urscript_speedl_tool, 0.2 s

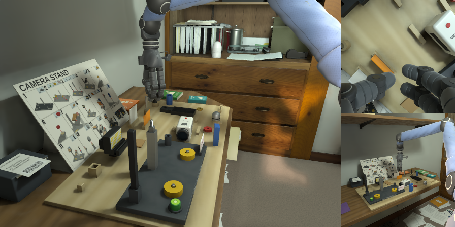R -69 311 918, 1 100 -6, 49 -6 -87, 8, tips 0 -16 176, 15 15 178, -15 15 178. Base. Camera 461, 0 39 92, 100 0 0

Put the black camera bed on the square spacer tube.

speedl(in_tool([0.053, -0.212, -0.032, 0.02, 0.03, 0.00]), a=5)
rq_move(235)
set_thumb([0.000, 0.000, 0.000])
set_index([0.000, 0.000, 0.000])
set_middle([0.000, 0.000, 0.000])
set_base([0.000, 0.000, 0.00])
